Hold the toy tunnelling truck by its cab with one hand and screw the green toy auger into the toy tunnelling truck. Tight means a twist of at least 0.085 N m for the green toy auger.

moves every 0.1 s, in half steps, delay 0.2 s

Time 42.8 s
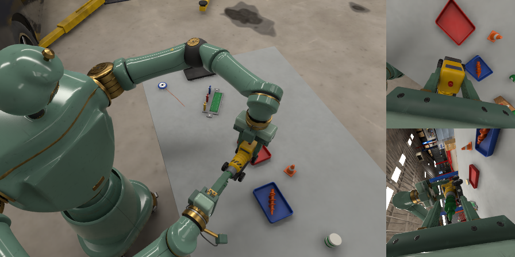C553 R520666328561508579491600496047e426646248 L539669353494600493579500439045e500621416

R476496470 L509500518
R463492452 L511502524500496500500
R454492441 L506506529502492500500
R459494447 L489510533502482498500
R469496463 L471516532502474498500
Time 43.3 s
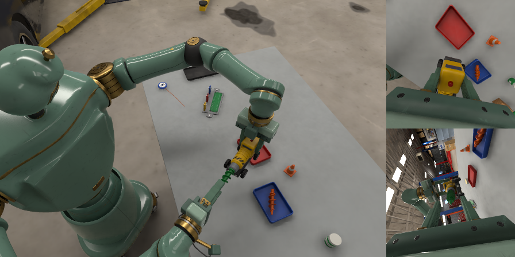C553 R514665320561508579491600497047e421646243 L541670357494600493580501440045e500621418

R482496483 L461520533504470501500
L456522534504466501500
L458522534504466501500
L458522534504466501500
L459522532504466499500
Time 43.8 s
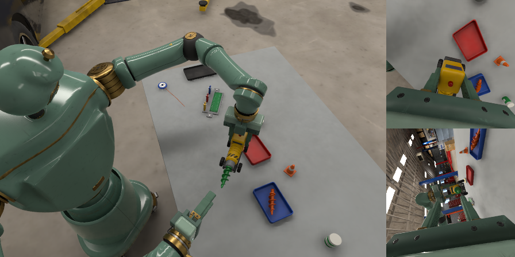C553 R509664313561508579491600496047e413644236 L533676366498600495593500464045e497624430

L457526532504466499500
L463542531504470501500
L470556526504476501500
L482558513502488500500
L493548503
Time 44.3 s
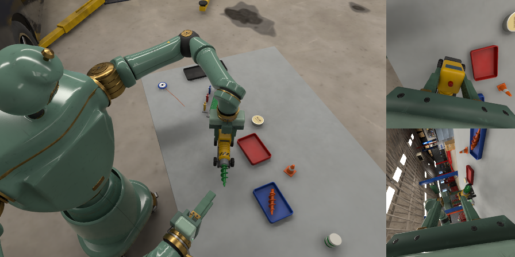C553 R509664313561508579491600496047e413644236 L522685375500600499600500494045e493630441

L500534500
L500522500
hold
L498500500
hold
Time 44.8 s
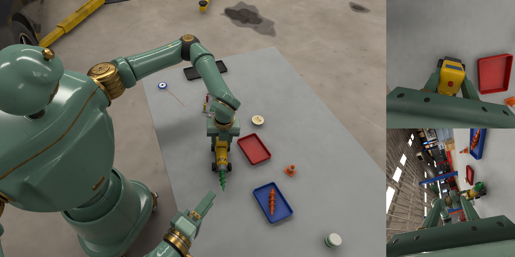C553 R509664313561509579491600496047e413644236 L521696376500600500600500497045e493635443

hold
hold
L500500502500498500531
hold
hold
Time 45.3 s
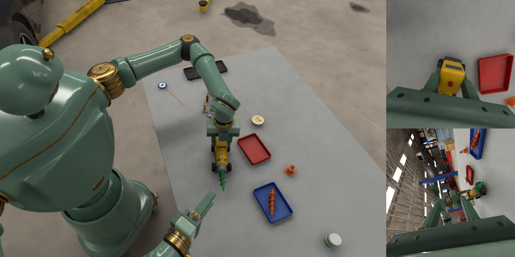C553 R509664313561508579491600496047e413644236 L521696376500600500600500497045e493635443

hold
L498496500
L498482500
L498464500
L498438500
L498416502
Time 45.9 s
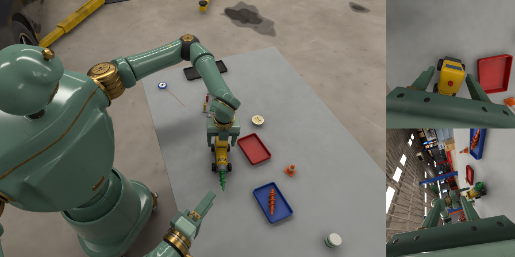C553 R509664313561508579491600496047e413644236 L521695376500600500600500498076e493634443

L498406500
L498410500500502500500
L498432500
L498454500
L498476502
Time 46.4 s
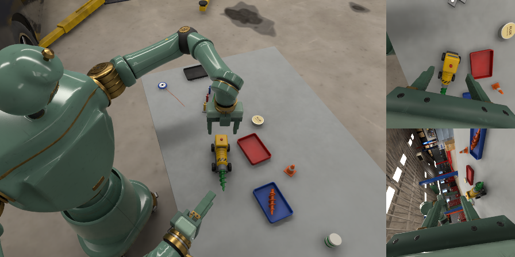C553 R509664313561508579491600496047e413644236 L521673376500600499600500497076e492626443

hold
hold
L500500500
hold
hold
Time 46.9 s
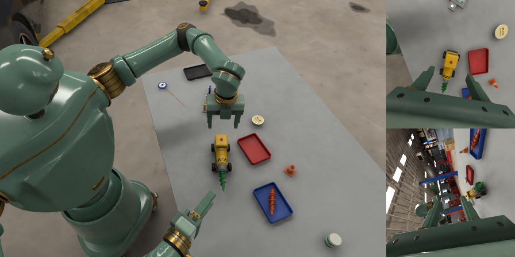C553 R509664313561508579491600496047e413644236 L521667376500600499600500497076e492624442

hold
hold
hold
hold
hold
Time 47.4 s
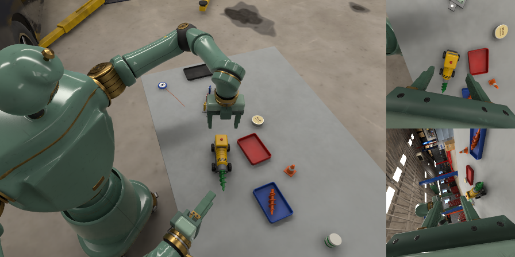C553 R509664313561508579491600496047e413644236 L521667376500600500600500497076e492624442

done
